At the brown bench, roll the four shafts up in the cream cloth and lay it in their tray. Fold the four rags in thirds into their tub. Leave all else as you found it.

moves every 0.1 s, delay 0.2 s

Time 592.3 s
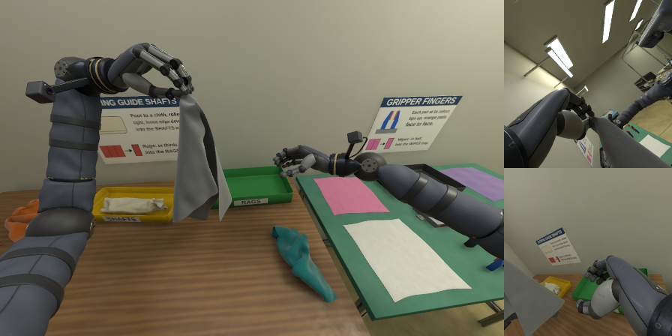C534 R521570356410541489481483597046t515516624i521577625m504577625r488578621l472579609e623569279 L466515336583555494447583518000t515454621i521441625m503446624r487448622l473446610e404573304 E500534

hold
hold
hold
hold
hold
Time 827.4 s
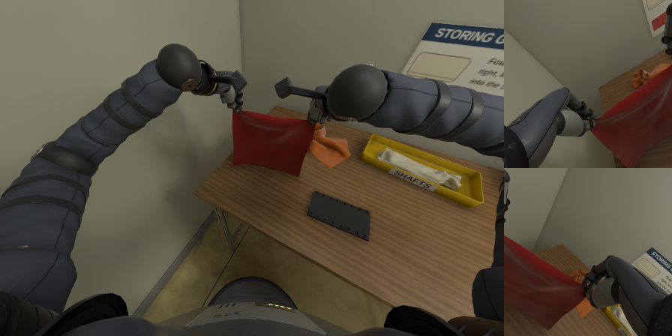C550 R540564349502595532521468592000t516544622i521558625m504555624r488553622l473555610e612542294 L488564365515595529467532411000t515459625i522447627m504449625r487453622l472451609e403564309 E502550

R504471507505490499500 L500471487504490499500
R503472506505489499500 L500471486505490499500
R504471506505490499500e510494488 L499471487505489500500e510477505
R504471506504490499500e509493489 L500471487504490500500
R504472506504490500500e506495491 L500473488504490499500
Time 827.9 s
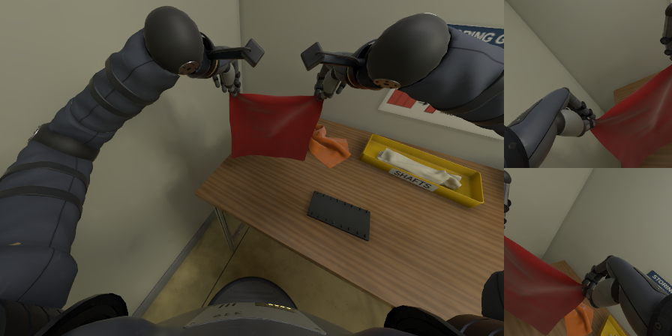C550 R542550353497592539504461592000t516544622i521558625m504555624r488553622l473555610e616540289 L487550359511592538483539410000t515459625i522447627m504449625r487453622l472451609e407557312 E502550

R502483504503494500500e504499495 L501484492
Re502498497 L500495497501498500500
hold
hold
hold
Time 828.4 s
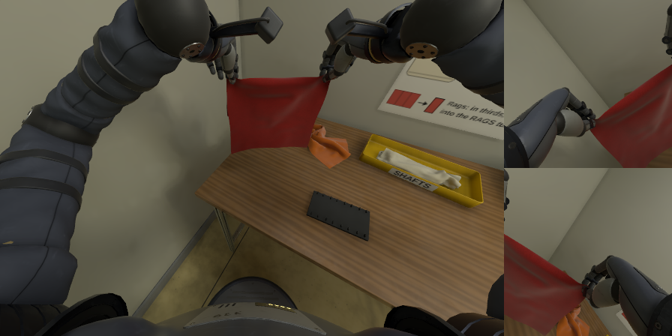C550 R543541355493590543494456590000t516544622i521558625m504555624r488553622l473555610e619537285 L487541355507590544494544410000t515459625i522447627m504449625r487453622l472451609e412548314 E502550

hold
hold
R500500499
hold
hold
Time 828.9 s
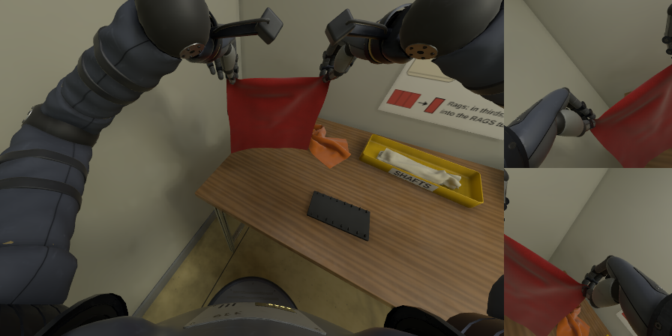C550 R543541355493590543494456590000t516544622i521558625m504555624r488553622l473555610e619537285 L487541355507590544494544410000t515459625i522447627m504449625r487453622l472451609e412549314 E502550

hold
hold
E499494
R500500500 E495483
E492473
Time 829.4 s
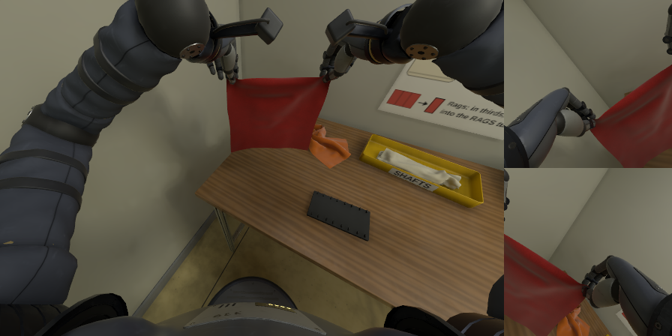C550 R543541355493590543494456590000t516544622i521558625m504555624r488553622l473555610e619537285 L487541355507590543494544410000t515459625i522447627m504449625r487453622l472451609e412549314 E502550

E492476
hold
hold
hold
hold
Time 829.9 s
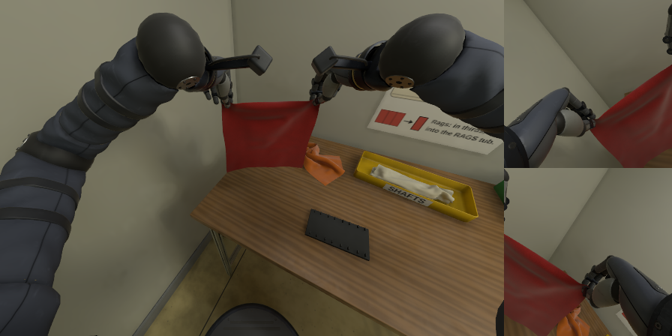C544 R539543355492590543491456590000t516544622i521558625m504555624r488553622l473555610e617539287 L483543353506590544496544410000t515459625i522447627m504449625r487453622l472451609e409551310 E500544

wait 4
B500500497
B500500492
B501500485
B501500479
B501500474
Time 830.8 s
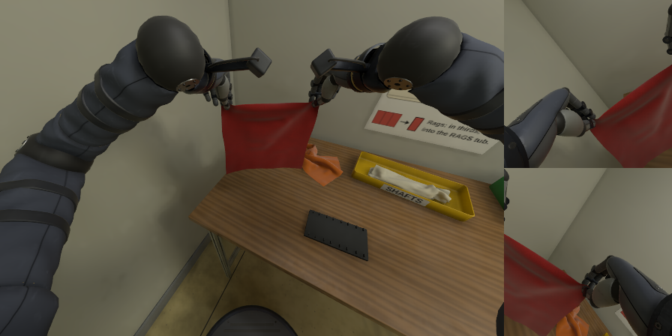C544 R539543355492590543491456590000t516544622i521558625m504555624r488553622l473555610e618539288 L483543353506590544497544410000t515459625i522447627m504449625r487453622l472451609e409551310 E500544

R501500500 L501500500 B501500469
R501500499 B501500463
B501500458
B501500453
B502500449
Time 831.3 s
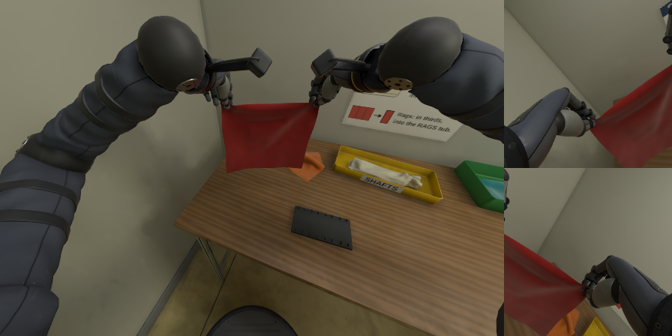C544 R539543355492590543491456590000t516544622i521558625m504555624r488553622l473555610e618539287 L483543353506590544497544410000t515459625i522447627m504449625r487453622l472451609e409551310 E500544

R501499499 L501500500 B502500444
B502500440
B502500435
L501499499 B503500432
R501500500 B503500428
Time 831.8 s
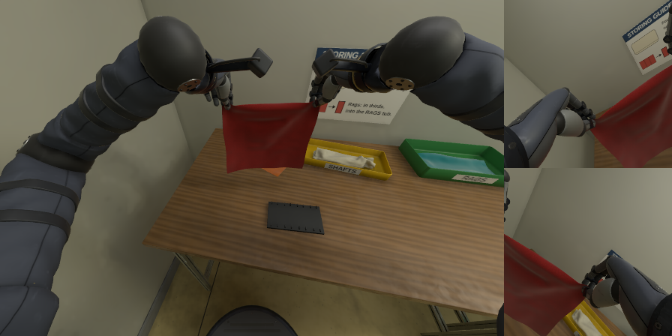C544 R539543354492590543491456590000t516544622i521558625m504555624r488553622l473555610e616539290 L484543353506590544497544410000t515459625i522447627m504449625r487453622l472451609e407551308 E500544

B502500425
B502500422
B503500420
B503500418
B503500416
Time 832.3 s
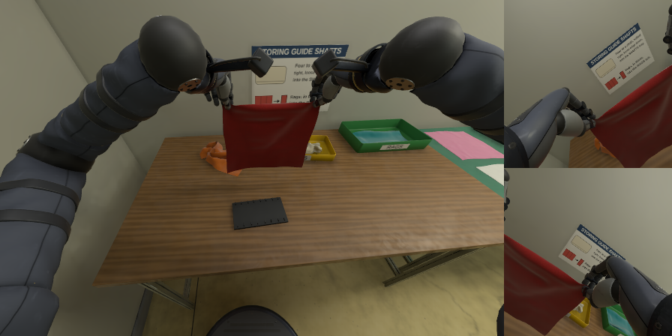C544 R539543355492590543491456590000t516544622i521558625m504555624r488553622l473555610e618539287 L484543353506590544497544410000t515459625i522447627m504449625r487453622l472451609e410551310 E500544

B503500414
B503500413
B503500412
B503500412
B503500412
